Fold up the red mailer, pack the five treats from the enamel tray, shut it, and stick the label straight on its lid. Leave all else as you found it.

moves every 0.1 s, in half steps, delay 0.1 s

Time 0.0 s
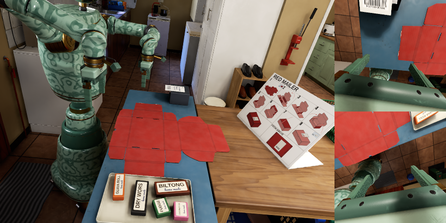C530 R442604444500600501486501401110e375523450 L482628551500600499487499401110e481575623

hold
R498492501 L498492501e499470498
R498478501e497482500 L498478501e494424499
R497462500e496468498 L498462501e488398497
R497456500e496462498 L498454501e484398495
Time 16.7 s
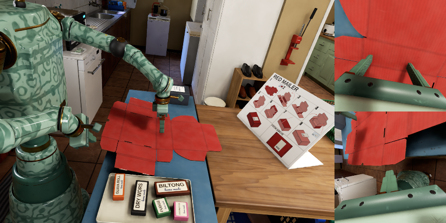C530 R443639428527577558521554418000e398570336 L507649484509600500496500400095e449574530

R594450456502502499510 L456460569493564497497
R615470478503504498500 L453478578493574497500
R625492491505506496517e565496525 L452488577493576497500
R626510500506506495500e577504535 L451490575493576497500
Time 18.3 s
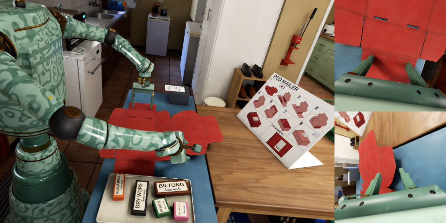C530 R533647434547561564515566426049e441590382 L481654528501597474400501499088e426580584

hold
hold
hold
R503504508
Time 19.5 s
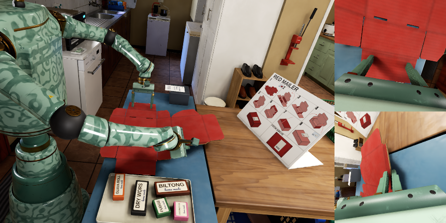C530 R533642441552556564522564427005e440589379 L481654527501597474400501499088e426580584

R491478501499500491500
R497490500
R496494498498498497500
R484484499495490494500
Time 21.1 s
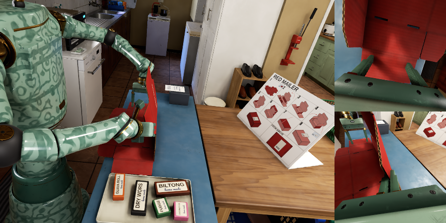C530 R492628436542551575589461477003e415587349 L481654527501597474400501500089e426580584

R451528501482482431500 L498508501501498502484
R461528501491490443500 L500494503
R474524502496496456500 L502476506500498503464
R486514501500500476500 L515446507
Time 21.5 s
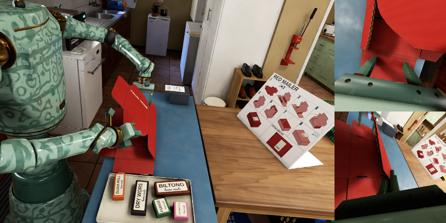C530 R483633437555536575566425488002e405591345 L481652528500597474400500499043e426579585

L529428506499500506467
L560430498499498513500
R502502499499500498500 L590438482501498519490
L586454445502500516500
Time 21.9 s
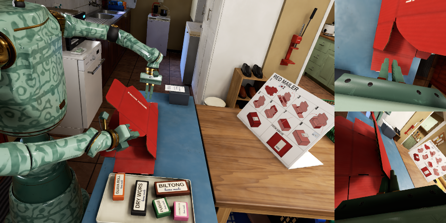C530 R482634437556534575563423487002e404592345 L494637527492596474400491498000e436573575

L567472412500500510500
L545488388501498504500
L526500380
L512510400e521500420
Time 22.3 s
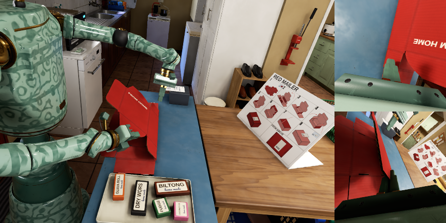C530 R483634436557534575563423488002e404593345 L505633505486596474401485498000e447572550

L501514430
L499510464
L498504487
L499500498
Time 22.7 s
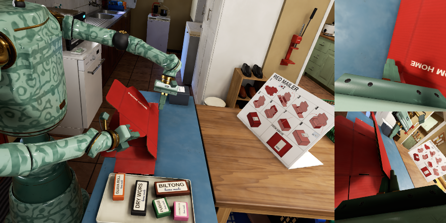C530 R483634436557534575563423487002e404592345 L505635495487596474401486497000e449573543

hold
L498500501
L492508499500502503500
L486518495500502507500
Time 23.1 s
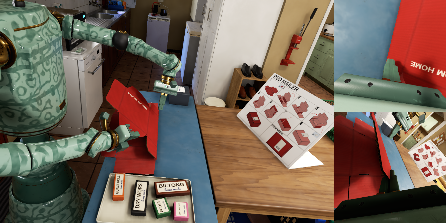C530 R483634436557534575563423487002e404592345 L504636495486596474401485498000e449573543

L480526492500502510500
L477530492499502508500
L480524497501502504500
R498498501497498500500 L487514499
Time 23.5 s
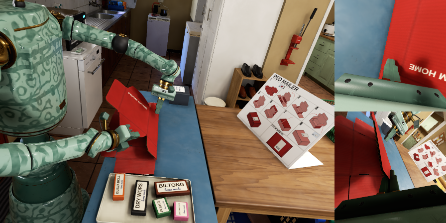C530 R483634436557534575563423488002e404592345 L500642493480595474402479500000e448577541

R500500500486490501500e525468497 L493510500501500504500
R502500496474480502500 L493510500499500508500
R505496496461468504500e538462505 L493510500500500510500
R504494499451460504500 L490508500501500512500
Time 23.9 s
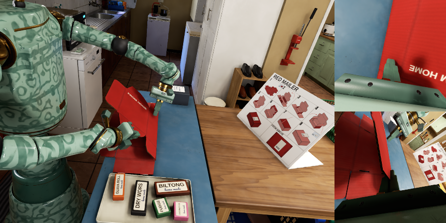C530 R483634437544549575564424511002e410585345 L499645493475593474403474500000e448578538

R506492501451460504500 L490508500499500513500
R507492503454464504500 L490508500499500513500
R504496505462470503500 L493506500500500510500
R502500503475480503500 L496504501500500507500
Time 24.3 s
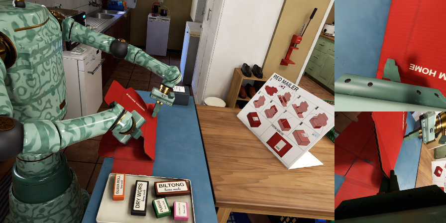C530 R484632438522573565557436552002e421580351 L497646493467591474406465500000e448580530

R503502498498502514500
R504506495517522527500
R503508493527534534500
R500510493529542536500
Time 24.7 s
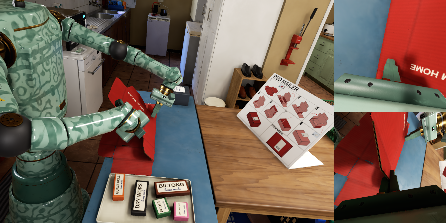C530 R485632437517569570572442539002e421581351 L496647493465590474407464500000e448580528

R498510494523540532500
R498510497516534525500
R496510498509522516500
R497508500504514509500 L500498500
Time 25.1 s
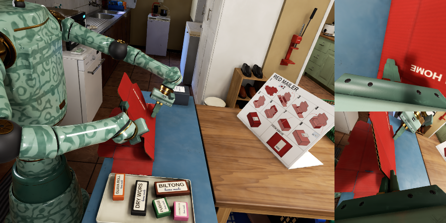C530 R485632436524561576587452511002e417583349 L496647494465590474407464500000e448580528

R503500500 L507490500501500494500
R513492501499506506500 L517482500501500487500
R527484500499504516500e528484514 L524480502499500486500
R532480499499502526500 L526478506499500486500
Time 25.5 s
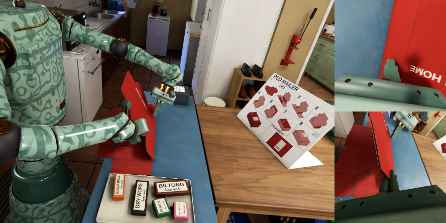C530 R488630436523561576590457507002e420581350 L500644494472593474404471499000e449578532

R522486499497502520500 L522476526500500483500
R504492499499500508500 L513474555500498480510e492476597
R496496501 L502472592500500480507e480474618
R496494501498500501500 L497474618499500481500e467480625
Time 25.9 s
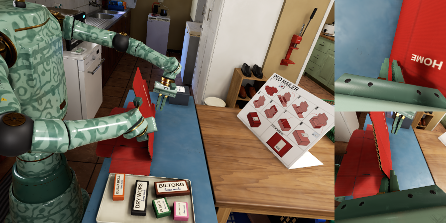C530 R490628436517563576594466507002e423579352 L503638505486596475401485499008e447573551

R500496500499500506500 L492480632499496486503e456486620
R507496500499500508500 L480486626500490490529e450488608
R513494501498500511500 L441498579506468495500
R517492500501500514500 L405508529510446500500
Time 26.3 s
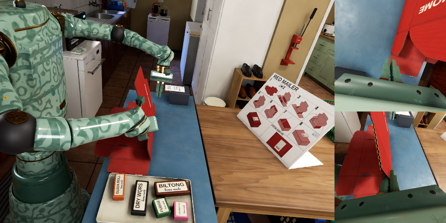C530 R492627436512565575596473508002e426579354 L497635530498597476401495486004e435570576

R512494499500500510500 L425508505506458501500
L469502498501484502500
hold
hold
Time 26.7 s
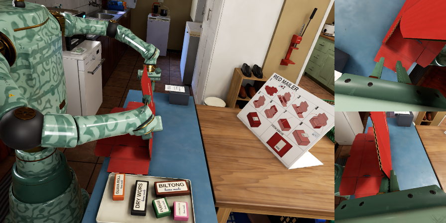C530 R493626436509565575597477508002e428578356 L488636530502598478405495468033e429569584

hold
hold
hold
R510498500500500507500 L462508485506466501517
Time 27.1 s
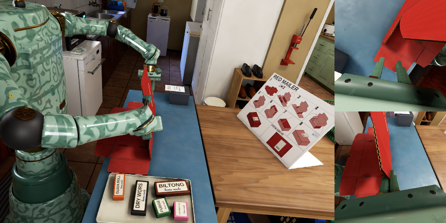C530 R493626436509565575597477508002e428578356 L488636530502598478405495468033e429569584

R517494500499500516500 L431516469510430503525
R520492500498502518500 L446516453507420503500
R520496500498502518500 L477516438504420505506
R522498499498502518500 L496518429502418506500
